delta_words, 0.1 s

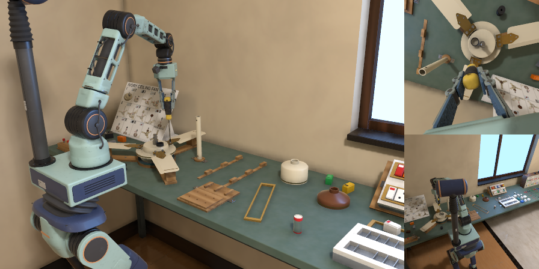R -167 433 1756, 2 100 -3, -99 2 15, 31. Base. Camera 689, -1 31 95, 100 3 0

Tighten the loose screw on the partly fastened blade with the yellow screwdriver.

R up 1 tipaway 0 close 9 B500500500
